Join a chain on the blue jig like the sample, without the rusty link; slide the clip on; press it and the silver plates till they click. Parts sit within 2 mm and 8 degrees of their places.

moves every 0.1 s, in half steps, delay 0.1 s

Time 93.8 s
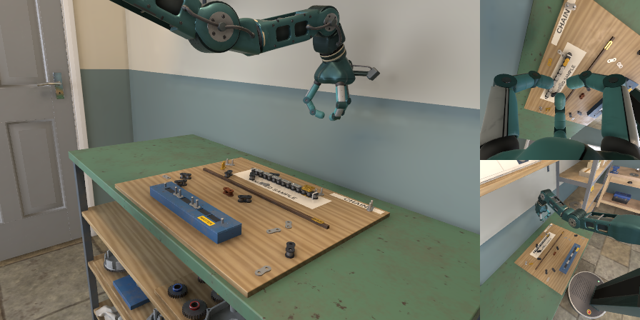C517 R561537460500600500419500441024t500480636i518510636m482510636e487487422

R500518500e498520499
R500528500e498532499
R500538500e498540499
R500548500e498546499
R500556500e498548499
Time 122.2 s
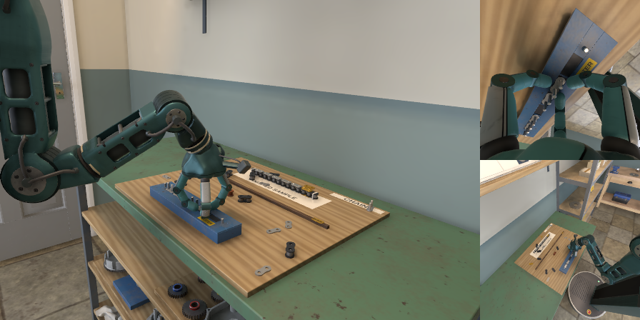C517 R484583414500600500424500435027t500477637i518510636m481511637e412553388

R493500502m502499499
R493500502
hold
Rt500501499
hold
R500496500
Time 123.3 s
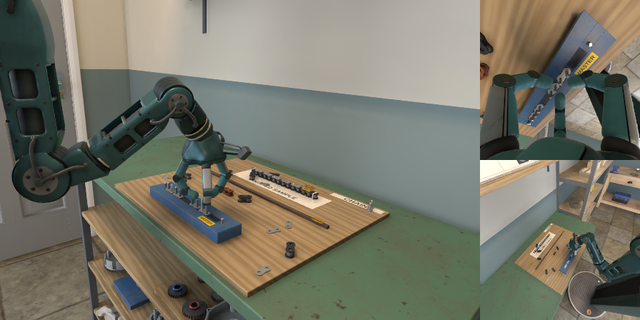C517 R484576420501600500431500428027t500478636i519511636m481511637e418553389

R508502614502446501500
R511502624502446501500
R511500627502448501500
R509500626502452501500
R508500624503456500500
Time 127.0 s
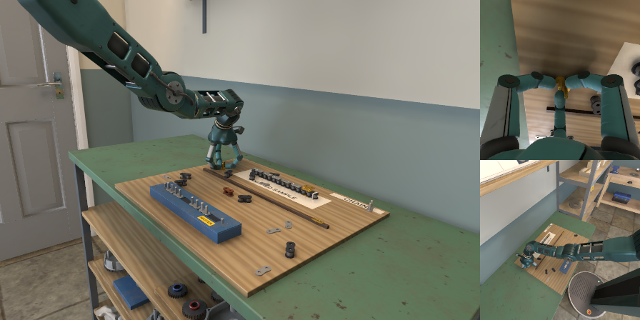C517 R489590512500600500532500405019t500483637i516509637m485509637e456520443

Rt500502498i496498497m504498497
hold
hold
R500454500
R500408500
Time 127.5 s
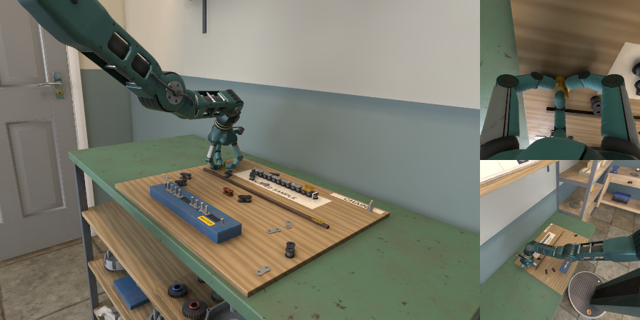C517 R489591512500600500532500405019t500483636i516509636m485509636e456521443

R500406500
R498426499501500498500
R500436497517492488500
R498442493531482476500
R495458486537468468500
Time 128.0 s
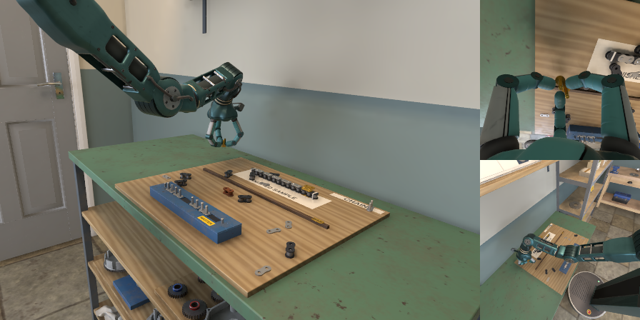C517 R489568512506599510537507407019t500483635i516509636m485509636e452529437

R497472485536454462500i495497497
R498482483530444458500
R498488483520442455500
R498494483511442453500t500501500
R501498483506442449500m503499498
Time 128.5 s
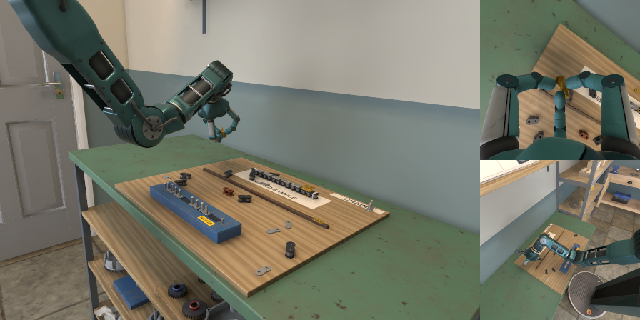C517 R489561509527586542574510434019t500483635i516509636m485509636e447538426

R500500480501444446500m503499498
R499500479495446444500m503499498
R499500479491448443500t500501499m503499498
R499502479488450443500m503499498
R500502477485452441500m503499498
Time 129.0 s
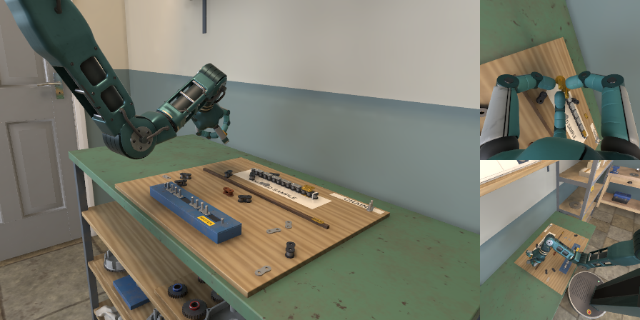C517 R489560503540569561592465480019t500483636i516509636m485509636e443542420

R498500476481454440500m503499498
R499500474478458440500
R499502472473460439500
R498500470469460441500
R499500469467460442500m503499499
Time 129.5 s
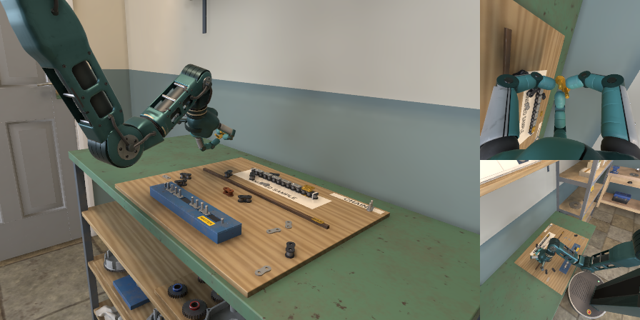C517 R489560496547555569551419529019t500483636i516509636m485509636e435547415

R501500466461462445500m503499499
R501500463457462447500m503499499
R499500459453462449500m503499498
R500500454453464449500m503499498
R501500450453464453500m503499498
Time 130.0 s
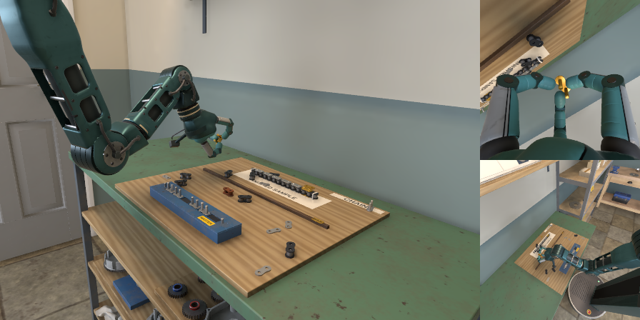C517 R489560486549555567496424565019t500483636i516509636m485509636e430549411

R500498447448462455500m503499498
R501498443446460459500m503499498
R502500436444460465500m503499498
R502500426442460471500m503499498
R501498417440460477500m503499499
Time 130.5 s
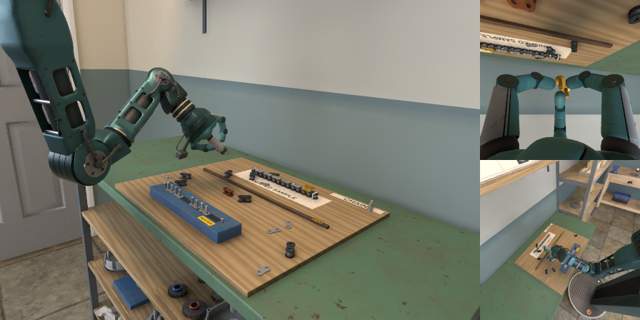C517 R490560471550565557445473579019t500483636i516509636m485509636e424551402

R500498404437458484500m503500499
R502498393436458491500m503500498
R503500381442464501500i495497496m503500498
R503500378448470508500m503500498
R504500377456478514500m503500499
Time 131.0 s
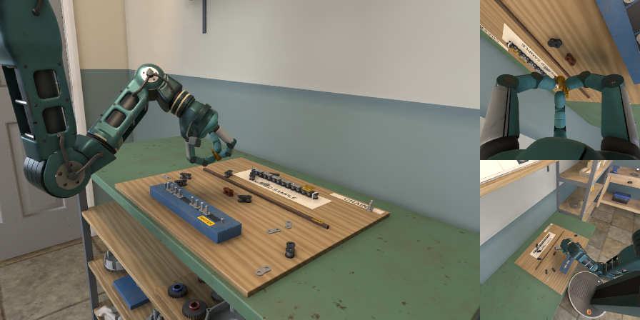C517 R490560442542585531417521552019t500483636i516509636m485509636e418553391

R504500377461484521500m503500499
R504508392467490540500i495497497m503500499
R506522414470496555500m503500499
R506548446482498544500m503500499
R504572475491500521500m503500499
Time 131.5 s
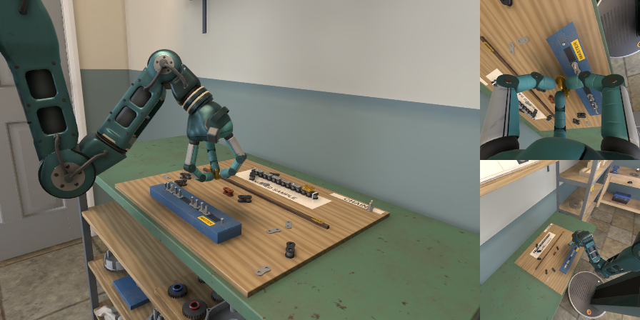C517 R491563411510599504406508533019t500483636i516509636m485509636e425552393

R499568492497500508500m503500499
R497546498m503500499
R497524500m503500498
Rm503500498
R503502502m503500498
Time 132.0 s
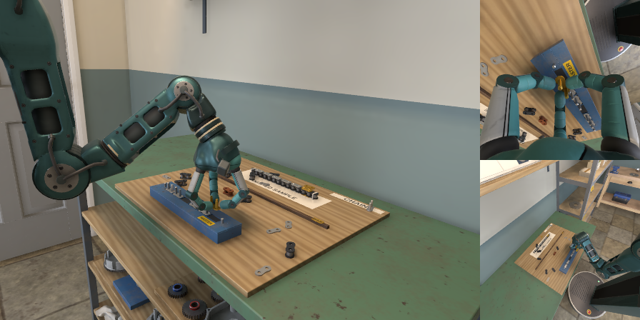C517 R491577408500600500405500533019t500483636i516509636m485509636e422553391

Rm503500499
Rm503500499
R497508500498504499500m503500499
R499518502498506499500m503500499
R499522502m503500499
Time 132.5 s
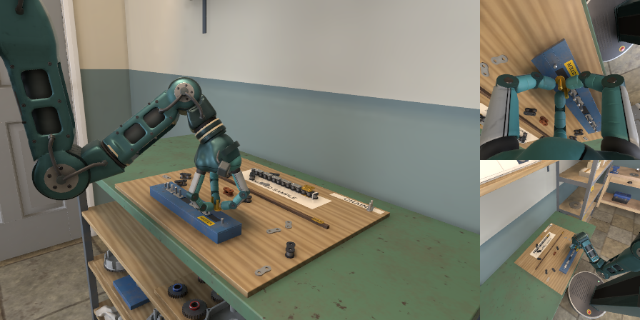C517 R491579408501600500406501534019t500483636i516509636m485509636e421553391

R502522501m503500499
R500518500m503500498
R500514500m503500498
Rm503500498
Ri496498498m503500499
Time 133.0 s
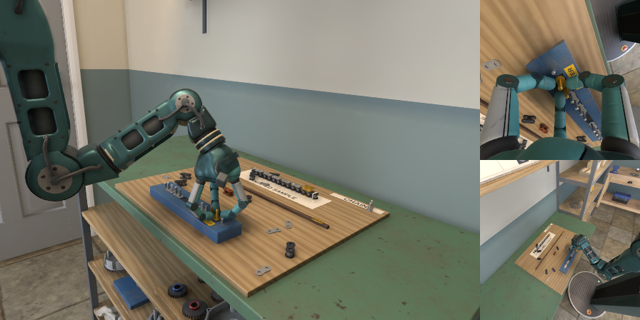C517 R491583408501600500406501535019t500483636i516509636m485509636e419553390

Rt500501500i499499499m501500500
Rt500499500i501500500m499500500
Rt500498500i501501500m499501500
Ri502501500m498501500
Rt500498500
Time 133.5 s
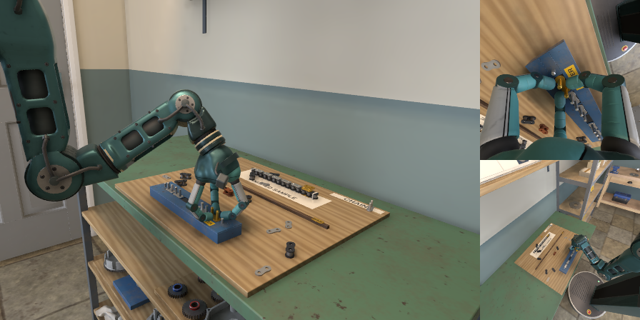C517 R491584408501600500406501535020t500482636i517510636m485509636e419553390

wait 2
Rm499501501
hold
Ri501501501
R500496500
R500476500m498501501
R504454501i499499500
R524452508500498500500m499500500
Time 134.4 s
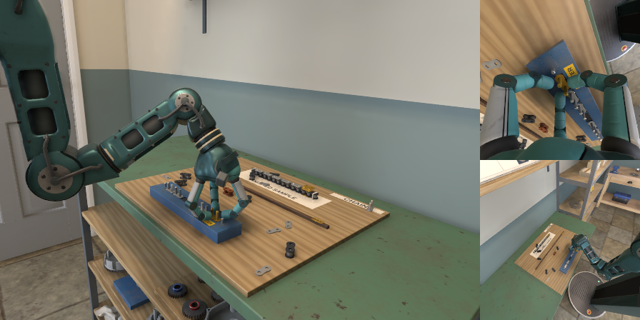C517 R491580408501600500406501535025t500480636i519511637m483510637e421553391

R549458515501496498500t500500501
R577462521502492497500
R598460527501490496500
R607458532500490493500
R607458532502490491500
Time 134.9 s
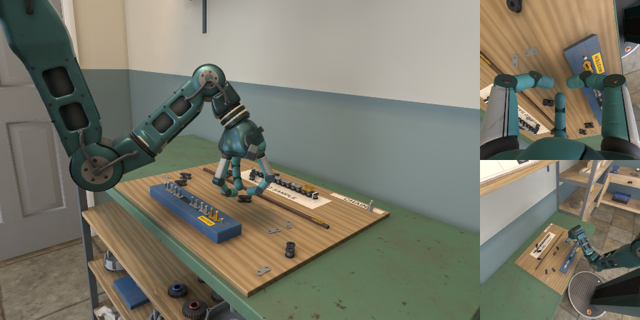C517 R507569413503600501405502530024t500480636i518510636m482510637e438550398

R605456530503490492500
R605456530502490494500
R608456530502490491500
R606458529502490491500
R605458530502490491500
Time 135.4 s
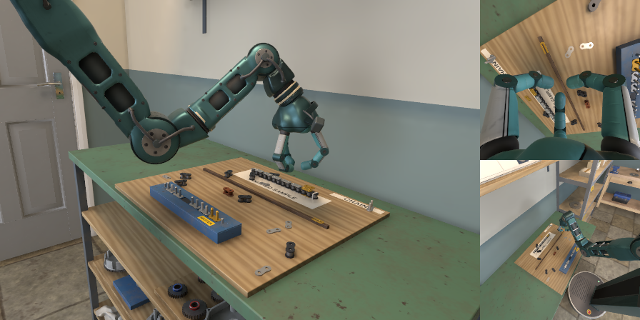C517 R540556423509600503402508520024t500480636i518510636m482510637e467534407

R605458530502490491500
R607458532502490491500
R607458532502490491500
R602460531500492490500
R596462529500492490500
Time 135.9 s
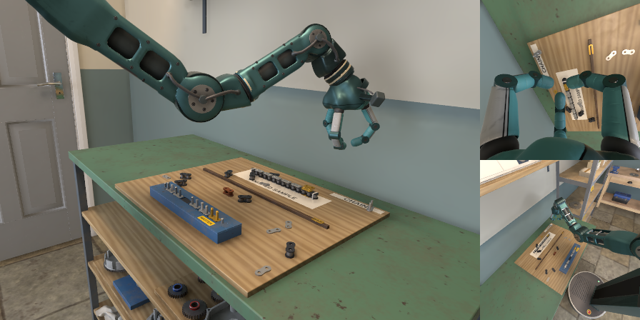C517 R566546431514599505402513511024t500480636i518510636m482510637e483516411

R580468524502492491500
R564476519503494492500
R540484513
R522490507501498496500
R510498503
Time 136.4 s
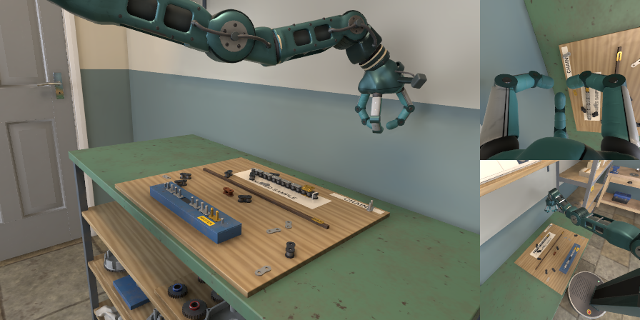C517 R586538437519598506402518506024t500480636i518510636m482510637e495488414

hold
hold
hold
hold
R499502502
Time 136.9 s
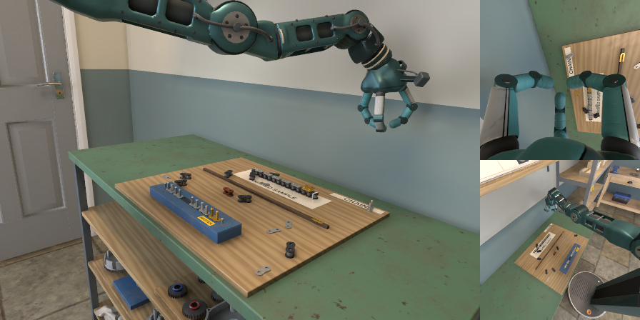C517 R587538437520598507402519505024t500480636i518510636m482510637e495488414

R499510502e500506500
R502522501e502518501
R500534500e502532501
R500542500e500538500
R502548501e500536500
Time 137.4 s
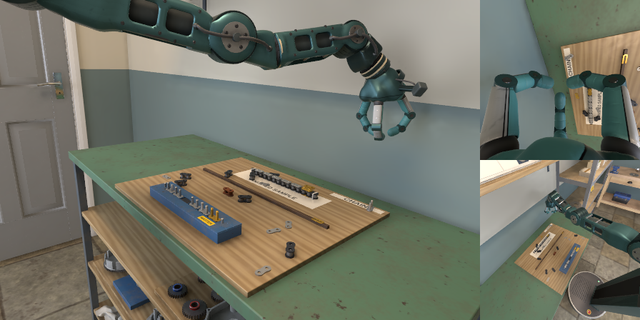C517 R587543437520598507402519505024t500480636i518510636m482510637e495492414

R500548500e500540500
R500538500e500540500
R500536500e500540500
R500542500e500542500
R500540500e500542500
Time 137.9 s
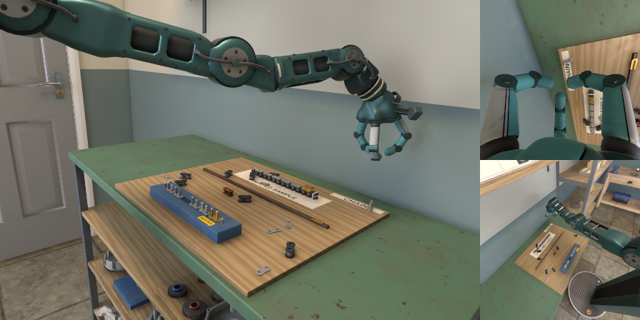C517 R587556437520598507402519505024t500480636i518510636m482510637e495503414

R500540500e500542500
R500542500e500542500
R500544500e500542500
R500542500e500542500
R500540500e500542500
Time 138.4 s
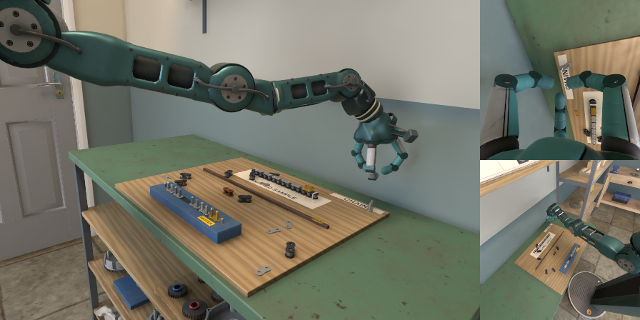C517 R587568437520598507402519505024t500480636i518510636m482510637e495514414

R500540500e500542500
R498542499e500544500
R500540500e500540500
R500538500e500540500
R500530500e500540500
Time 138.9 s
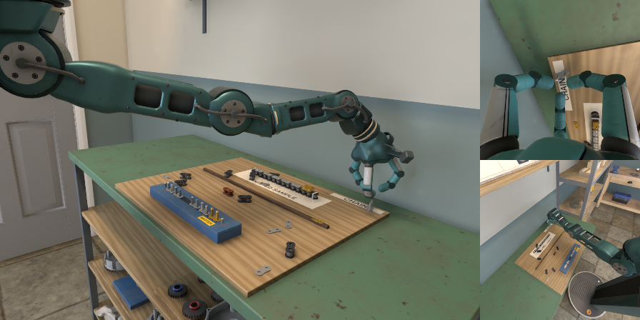C517 R587579437520598507402519505024t500480636i518510636m482510637e495526414

R500520500e500532500
R500508500
hold
hold
hold
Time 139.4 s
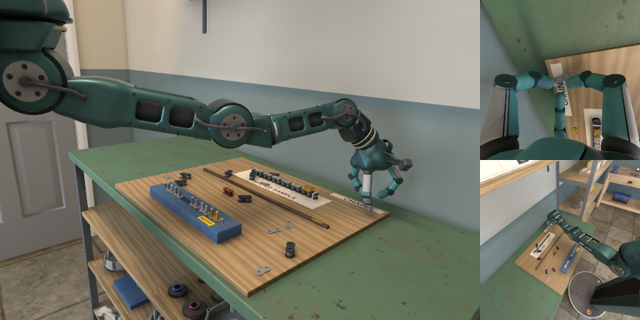C517 R587582437520598507402519505024t500480636i518510636m482510637e495532414

hold
R499504502500502500500t500502500i498499500m502499500
R499506502t500501499i498499499m502499499
R499510502t500503498i496498497m505497497
R498514499t500500499i499500500m501499500
R498518499t500502499i498499499m503498498
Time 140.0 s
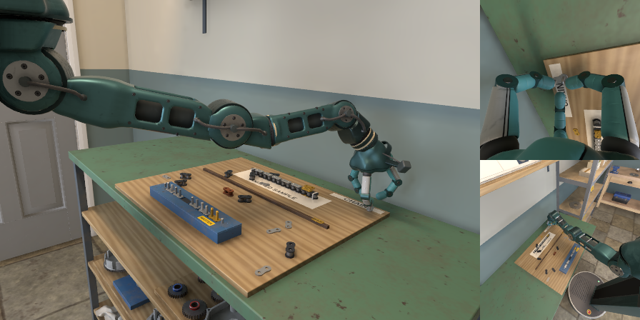C517 R587584437520598507402519506018t500482635i515509635m485509635e495533414

R500520500t500500502i501500502m499501502
R500518500t500501501i499499500m501499500
R502512501t500499501i501500501m499501501
hold
R500500500
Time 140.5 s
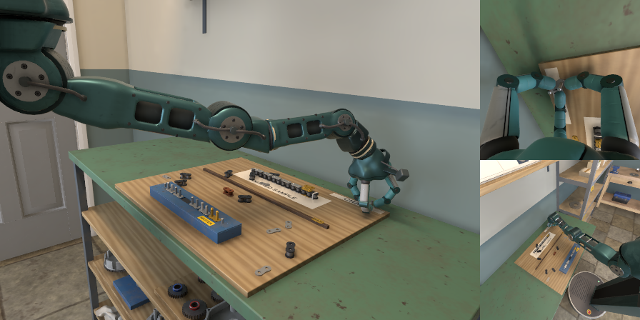C517 R587588437520598506402519506017t500483636i515508636m486508636e495533414

hold
Rt500505500i496498500m504498500
hold
Rt500505500
Rt500504500i496498500m504498500
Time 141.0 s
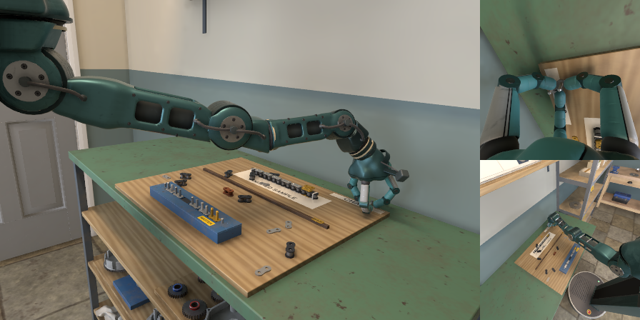C517 R587588437520598506402519506013t500485636i513507636m487507636e495533414

Rt500504500i496498500m504498500
Rt500504500m504498500
Rt500504500i496498500m504498500
Rt500500499i499500499m501500499
Rt500502498i497498497m503498497
